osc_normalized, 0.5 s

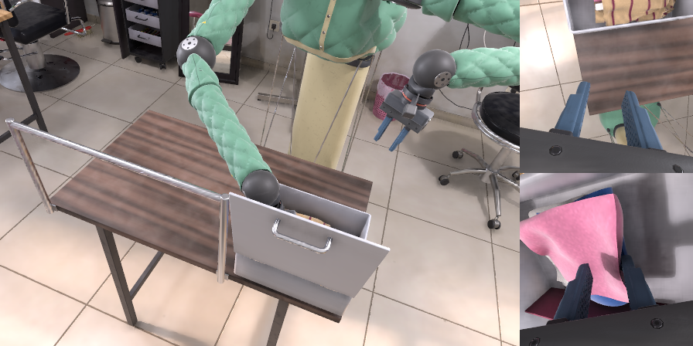R 779 357 827, -12 41 -90, 26 -87 -43, 32. L 493 439 1070, 15 -14 -98, -9 -99 13, 36. Camera 1330 587 1653, -62 -38 -69, -60 80 10

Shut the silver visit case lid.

[0.004, -0.025, 0.038, -0.015, -0.002, 0.000, 0.41, 0.000, 0.000, 0.000, 0.000, 0.000, 0.000, 0.35]
